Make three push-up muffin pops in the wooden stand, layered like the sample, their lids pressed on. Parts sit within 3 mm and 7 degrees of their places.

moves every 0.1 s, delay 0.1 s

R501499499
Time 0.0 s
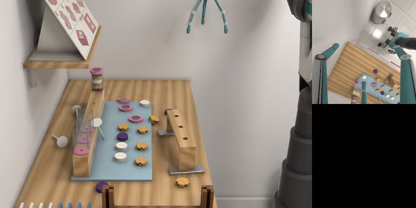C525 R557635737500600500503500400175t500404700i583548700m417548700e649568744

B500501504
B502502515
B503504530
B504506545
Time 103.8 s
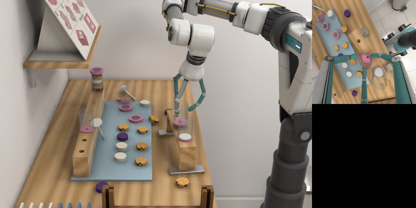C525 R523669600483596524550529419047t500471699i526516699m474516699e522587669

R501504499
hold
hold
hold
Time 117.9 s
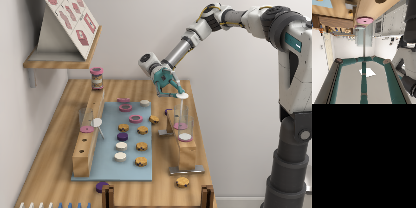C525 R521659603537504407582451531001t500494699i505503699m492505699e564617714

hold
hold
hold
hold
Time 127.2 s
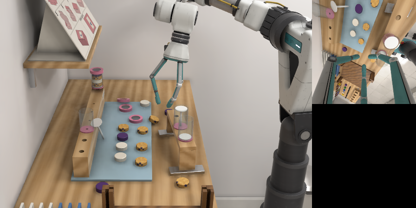C525 R509655581480595475597516484038t500474699i521513699m478513699e534580687

Rt500483500i516509500m485509500
Rt500483500i515509500m485509500
Rt500483500i516509500m485509500
Rt500483500i515509500m484509500
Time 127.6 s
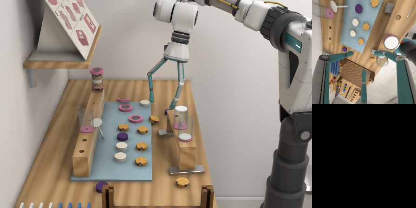C525 R509655581480595475597516484082t500452700i541524700m459524699e534580687

Rt500483500i515509500m484509500
Rt500483500i515509500m485509500
Rt500483500i515509500m485509500
Rt500483500i515509500m485508500
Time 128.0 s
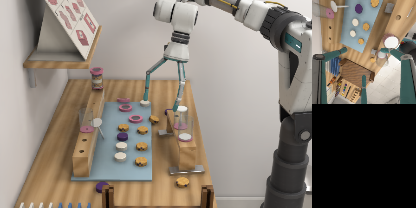C525 R509655581480595475597516484128t500429700i560535700m439535700e534580687

Rt500483500i515508500m485508500
Rt500486500i513507500m487507500
hold
Ri503502500
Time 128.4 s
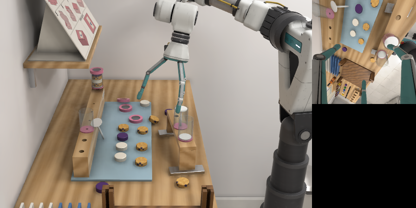C525 R509655581480595475597516484173t500407700i580546700m419546700e534580687

hold
R502504499
R502510499
R502518499
R501522499
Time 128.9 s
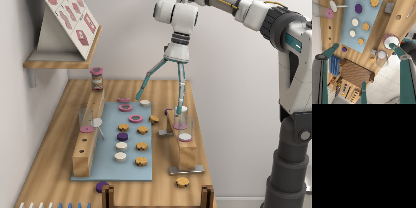C525 R509657581480595475597516484175t500404700i583548700m416548700e534581687

R501525499
R501528499
R501530499
R501530500
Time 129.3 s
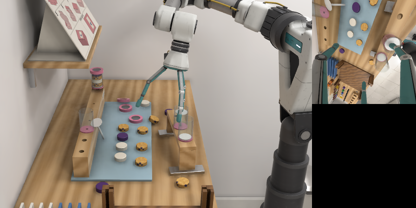C525 R509664581481595476597516484175t500404700i584549700m416548700e532584686

R501530500
R501530500e501514504
R501528499e501511504
R501525499e502510506
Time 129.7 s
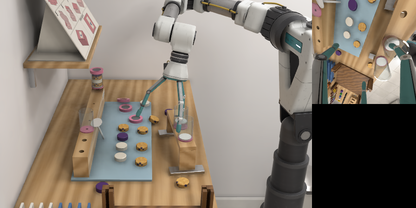C525 R509673582481595476598515484175t500404700i583548700m416548700e531588685

R501517499e503509507
R501513500e503510506
hold
Ri502502499
